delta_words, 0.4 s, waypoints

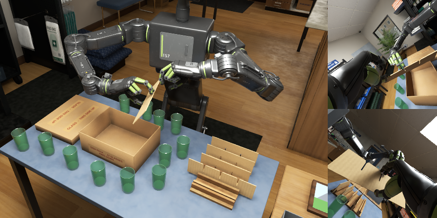R -53 655 961, 79 57 -23, 58 -82 -3, 59, tips 14 10 124, 24 85 125, 6 83 125, -10 42 58, -22 41 53. L 32 555 904, -57 82 4, 80 57 -19, 20, tips 15 -29 124, 23 -64 125, 7 -64 126, -10 -40 66, -22 -39 60. Base. Camera 981, 2 60 80, 100 -3 0

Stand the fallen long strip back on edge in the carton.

R right 4 up 3 near 1 cw 2 tipright 2 close 14t501504500i500499500m500500500r500500500l501499501 L left 29 down 23 away 5 cw 2 tipleft 1 open 1t499501500i500500500m500500500r500500500l500500500 B499500500
